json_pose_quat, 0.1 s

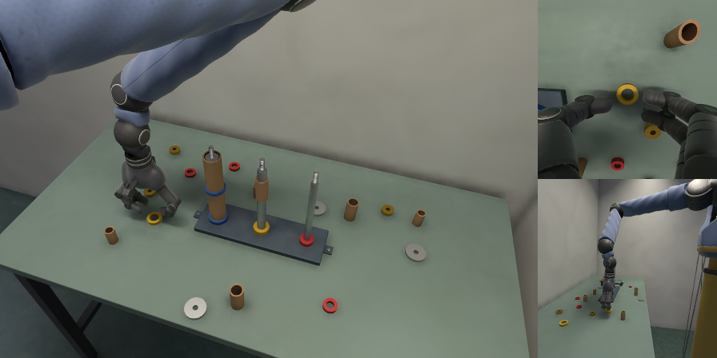R 377 -610 40, 1 1 -100, 87 49 1, 43, tips 0 -33 159, 15 32 161, -15 32 160. Base. Camera -330 -358 859, 51 -49 -71, -68 -74 2
{"arm": {"position": [0.377, -0.610, 0.040], "rotation": [0.000, 0.504, 0.864, 0.007], "gripper": 0.043, "thumb": [0.000, -0.033, 0.159], "index": [0.015, 0.032, 0.161], "middle": [-0.015, 0.032, 0.160]}, "base": [0.000, 0.000, 0.000]}

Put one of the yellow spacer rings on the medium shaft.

{"arm": {"position": [0.378, -0.610, 0.036], "rotation": [0.003, 0.504, 0.864, 0.006], "index": [0.015, 0.032, 0.160], "middle": [-0.015, 0.031, 0.160]}}
